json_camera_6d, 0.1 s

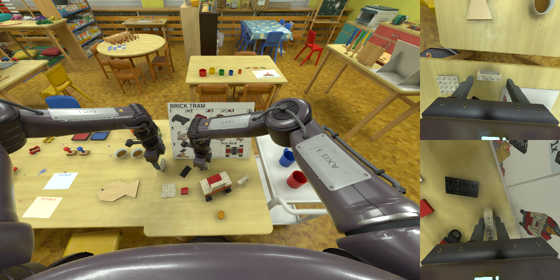R -37 135 733, 0 64 77, 29 -74 61, 24. L -248 99 698, 0 64 77, 0 -77 64, 76. Base. Head -1 50. Camera 669, 0 -64 -77
{"right": {"position": [-0.037, 0.135, 0.733], "rotation": [-0.958, -0.219, 0.183, 0.286, -0.739, 0.610], "gripper": 0.024}, "left": {"position": [-0.248, 0.099, 0.698], "rotation": [-1.000, 0.003, -0.004, -0.005, -0.770, 0.638], "gripper": 0.076}, "base": [0.000, 0.000, 0.000], "head": [-0.013, 0.874]}

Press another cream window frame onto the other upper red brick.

{"right": {"position": [-0.037, 0.135, 0.733], "rotation": [-0.958, -0.221, 0.182, 0.287, -0.739, 0.609], "gripper": 0.000}, "left": {"position": [-0.248, 0.099, 0.698], "rotation": [-1.000, 0.002, -0.004, -0.005, -0.770, 0.638], "gripper": 0.076}, "base": [0.000, 0.000, 0.000], "head": [-0.013, 0.874]}
